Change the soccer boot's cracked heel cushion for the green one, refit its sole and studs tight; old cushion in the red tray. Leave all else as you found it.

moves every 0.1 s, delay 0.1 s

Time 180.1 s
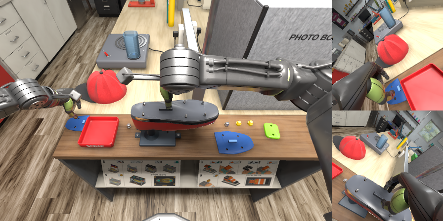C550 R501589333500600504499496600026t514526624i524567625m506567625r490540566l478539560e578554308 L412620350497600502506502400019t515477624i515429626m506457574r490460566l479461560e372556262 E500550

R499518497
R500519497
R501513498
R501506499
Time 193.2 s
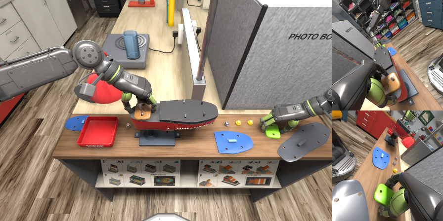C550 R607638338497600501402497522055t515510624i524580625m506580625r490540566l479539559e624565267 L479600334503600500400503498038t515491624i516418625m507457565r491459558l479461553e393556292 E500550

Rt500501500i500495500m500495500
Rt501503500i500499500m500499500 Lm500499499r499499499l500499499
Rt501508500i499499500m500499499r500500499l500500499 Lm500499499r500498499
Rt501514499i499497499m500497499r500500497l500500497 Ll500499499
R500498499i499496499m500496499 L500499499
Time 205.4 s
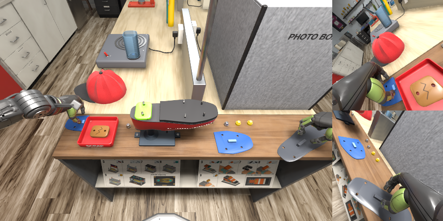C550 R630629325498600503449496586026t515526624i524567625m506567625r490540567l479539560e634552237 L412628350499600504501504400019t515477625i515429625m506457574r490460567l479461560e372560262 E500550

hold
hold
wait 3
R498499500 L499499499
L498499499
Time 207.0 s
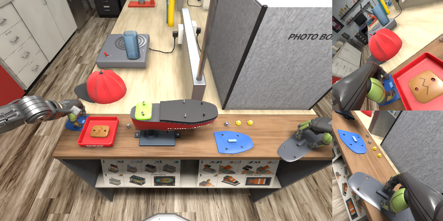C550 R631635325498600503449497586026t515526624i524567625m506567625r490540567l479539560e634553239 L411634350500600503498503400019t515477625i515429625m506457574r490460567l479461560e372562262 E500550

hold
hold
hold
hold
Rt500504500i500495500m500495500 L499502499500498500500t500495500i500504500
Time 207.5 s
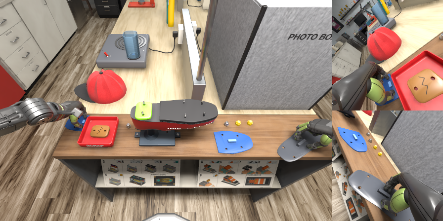C550 R631637325498600503449497586026t515527624i524567625m506567625r490540567l479539560e634554240 L411636350500600504497504400019t515477624i515429625m506457574r490460567l479461560e372562262 E500550

R499499499500501500500 L499501499500497500500
R499499499500500500500t500505500i500495500m500494500
R499499500501499500500t500504500i500495500m500494500 Lt500495500i499504500
Rt500504500i500495500m500497500 Lt500495500
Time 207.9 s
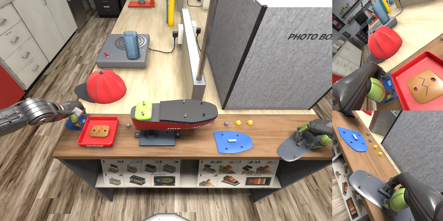C550 R631637325498600503449497586016t515531624i524562626m506562626r490540567l479539560e633554240 L411636350500600503500503400014t515474624i516433625m506457574r490460567l479461560e372562262 E500550

Rt500504500i500494500m500500499 L499501499i500504500
Rt500504500i500494500 Lt500495500i500499500
Rt500504500i500500499 Lt500495500i500499500
Lt500495500
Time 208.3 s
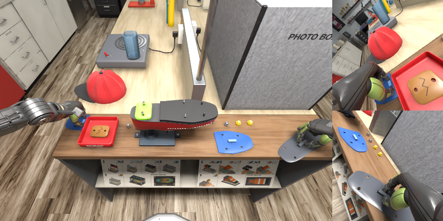C550 R631637325498600503449496586010t515535625i524557626m507561625r490540567l479539560e634554240 L411636350500600504500504400008t515469625i515434626m506457574r490460567l479461560e372562262 E500550

Rt500506498i499494498m500497499r500500499l500500499 Lt500495500
Rt501512496i498489498m499494498r500500497l500500497 L499499499t500495500
Rt502516494i497486496m499492497l501500497 L499498499t500495500
R499498500t502517494r500500497 L499496499t500494498i501508498m500500499r500500499
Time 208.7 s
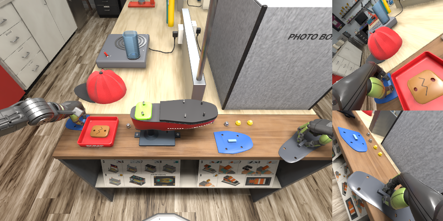C550 R631637325498600503449496586006t515537624i524557626m506558624r490540565l479539558e634554240 L411635350500600503500503400004t515464625i515433626m506457574r490460567l479461560e372562262 E500550

R500496499t502518493m500494498r500500497l501501497 L499494499t501489495i502515496m500500497r500500497l500500498
R500495499r500500497 L499492499t501484493i503521494
R500494499r500500497l500500498 L500492499t502483493i503518494m500500497r500500497l501500497
R499493499m500493497r500500497l500500498 L500491499t502482493m500500497r500500497
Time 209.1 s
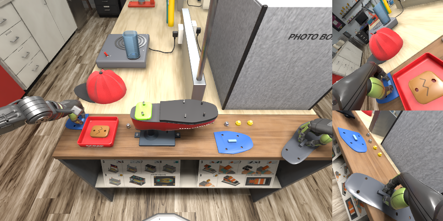C550 R631636325498600503449496586005t514537624i524556626m506558625r490540561l479540555e634554239 L410633349500600504500504400002t515463624i515436625m506457572r490460564l479461558e372562261 E500550

R499491499 L499490499500501500500m500500497r500500497l501499497
R500490499r500501497l500501498 L499489500m500500497r500500497
R500490499 L499490500
R499489500 L500494499m500500497r500500497l500500498
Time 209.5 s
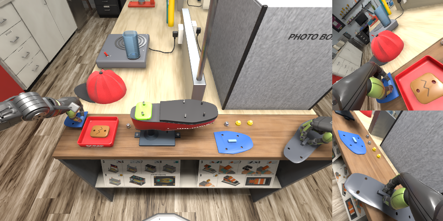C550 R631633325498600503449496586005t514537624i524556626m507558625r490540558l479540553e634553238 L411630349500600504499504400002t515463624i516436625m507457568r490460561l479460555e371560261 E500550

R499490500t504517494r499501499l500501499 L499497499
R499493499 Lm500500497l500500498
R500496499 Lm500499497r499499498l500499498
Rr500501499
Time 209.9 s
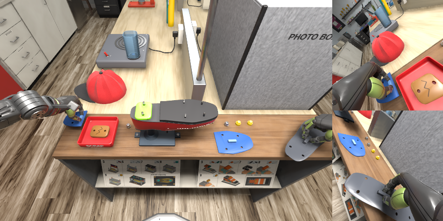C550 R631630325498600503449496586005t514537624i524556626m507558625r490542557l478541551e634552237 L411628350500600503499503400002t515463624i516436625m507456565r491460558l479460552e371560261 E500550

L500499499
Lm500499499r500498499l500499499
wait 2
R489490500500502500500
R478481501500503500500
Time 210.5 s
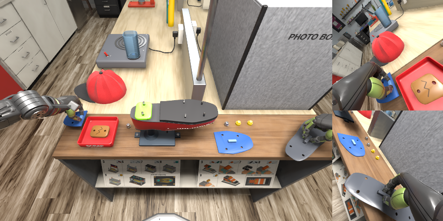C550 R631630325498600503449496586005t514537624i524556626m507558625r490542556l478541551e634552237 L411628350500600503499503400003t515463624i516436625m507455562r490458556l478458551e371560261 E500550

R465474503500505500500
R454470504501506500500
R448467505501507500500
R447467505501507501500i498489496m499492496r500501500
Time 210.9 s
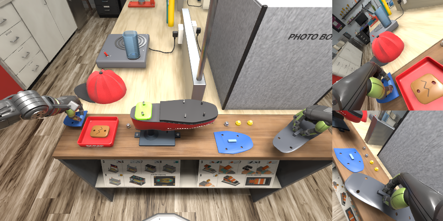C550 R615618327499600504456496590005t514537624i524556626m507558625r490542556l478541551e634550233 L411628350500600503499503400003t515463624i516436625m507455562r490458556l478458551e371560261 E500550

R448467505500507501500
R448467505500508500500
R448468506501508500500
R447467506501507501500
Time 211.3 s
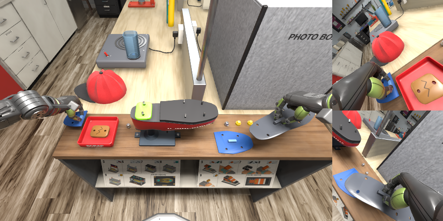C550 R592605329499600505466495594005t515537624i524556626m507558624r490543556l478541551e634550235 L411629350500600503499503400003t515463624i516436625m507455562r490458556l478458551e371560261 E500550

R448467505500507501500
R447469505500508500500e493503545
R445476505500508500500e487502553
R442483506501508500500t504518493e481502559
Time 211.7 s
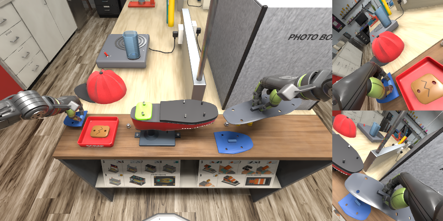C550 R569592332500600506476494597005t515537624i524556626m507558624r490543556l478541551e632552250 L411629350500600503499503400003t515463624i516436625m507455562r490458556l478458551e371560261 E500550

R440491505501508500500e473503563
R439495505501508500500e462503566
R439498506500509500500e454503565
R439499506500509500500e446500561
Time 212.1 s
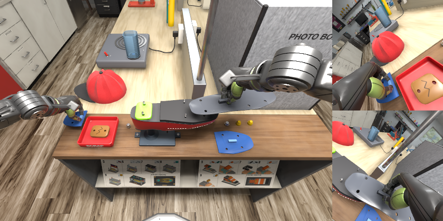C550 R543588334501600507488493599005t515537624i524556626m507558624r490543556l478541551e621553277 L411628349500600503499503400003t515463624i516436625m507455562r490458556l478458551e372560260 E500550

R439500505501508500500e442498553
R440499505501508500500e436499546
R441499505501508500500e435498538 Lt503482493r500499500
R444500504501507500500e437498529
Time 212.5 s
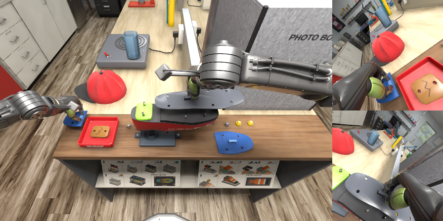C550 R517588337502600507501493600005t515537624i524556626m507558624r490543556l478541551e596553300 L411629349500600503499503400003t515463624i516436625m507455562r490458556l478458551e372560260 E500550

R458500503501506500500e451498519
R474504502
R489503500500501500500
R497498499
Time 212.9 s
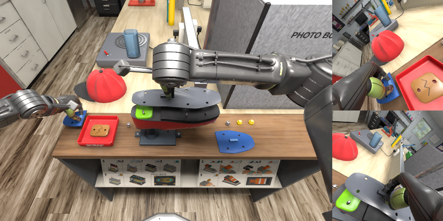C550 R502588339504600507508493599005t515537624i524556626m507558624r490543556l478541551e576551309 L411628349501600503499503400003t516463624i516436625m507455562r490457556l478458551e372559260 E500550

hold
hold
hold
hold
hold
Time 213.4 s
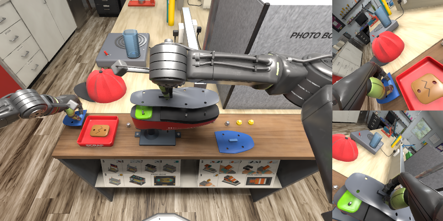C550 R501588339503600508509492599005t515537624i524556626m507558624r490543556l478541551e574551309 L411627349501600503499503400003t516463624i516436625m507455562r490457556l478458551e372559260 E500550

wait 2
R501499499500501500500
R501499495500500501500e500497500
R502500487t505518493e504492499
R503503484500499501500e505493499
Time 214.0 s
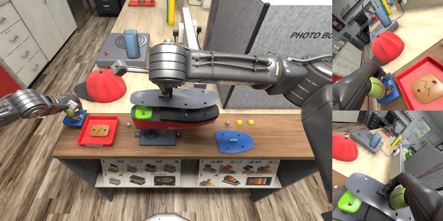C550 R501588338503600507509492599005t515537624i524556626m507558624r490543556l478541551e574551309 L411627349501600503499503400003t516463624i516436625m507455562r490457556l478458551e372559260 E500550

R502506486500499502500e503499499
R501509491e502504500
R501510496
R501510499
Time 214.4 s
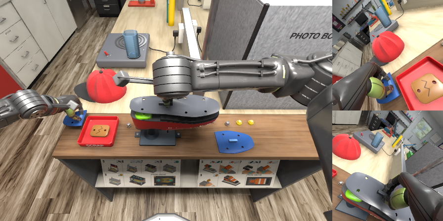C550 R501591333501600508508492599005t516537624i524556626m506558624r490543556l478541551e576550309 L411628349501600503499503400003t516463624i516436625m507455562r490457556l478458551e372560260 E500550

R501509499
R501506499
hold
R501500499
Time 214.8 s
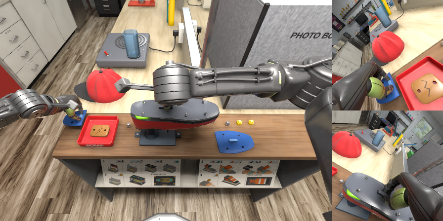C550 R501595333501600507508493599005t515537624i524556626m506558624r490543556l478541551e576552309 L411627349501600503499503400003t516463624i516436625m507455562r490457556l478458551e372559260 E500550

hold
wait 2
Rt502509497i499494498m499496498 L510489498
R501499499t500501500i500499500m500499500 L521479496t501483493
R502498499t500498500i500502500m500502500 L534470495
